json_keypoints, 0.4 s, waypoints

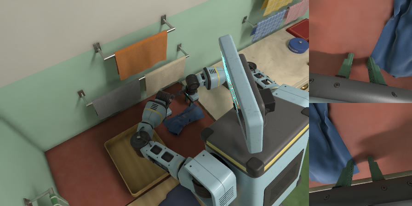R 502 -131 18, 0 1 -100, 100 -9 0, 34. L 521 69 18, 0 0 -100, -100 9 0, 34. Base. Camera -16 511 1220, 45 -32 -83, -61 -79 -3
{"right": {"points": [502.0, -131.2, 137.6, 475.2, -128.0, 17.6, 529.1, -133.1, 17.7]}, "left": {"points": [521.8, 69.3, 138.5, 494.5, 71.7, 18.6, 548.1, 67.0, 18.4]}, "base": [0.0, 0.0, 0.000]}

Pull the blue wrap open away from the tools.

{"right": {"points": [479.1, -128.6, 142.3, 453.7, -125.4, 22.3, 504.6, -130.7, 22.3]}, "left": {"points": [496.9, 72.8, 142.5, 471.8, 74.5, 22.5, 522.4, 70.0, 22.6]}, "base": [0.1, 0.1, -0.001]}
